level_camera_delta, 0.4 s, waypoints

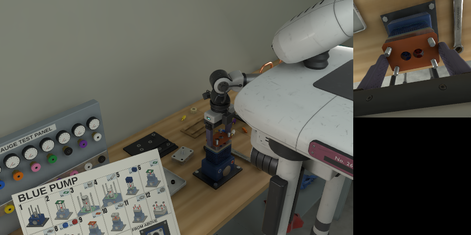R 127 761 1041, 0 100 0, 74 -1 67, 85. Base. Camera 1751, -2 54 84, 100 3 0

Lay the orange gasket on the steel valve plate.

R500515500500500500495
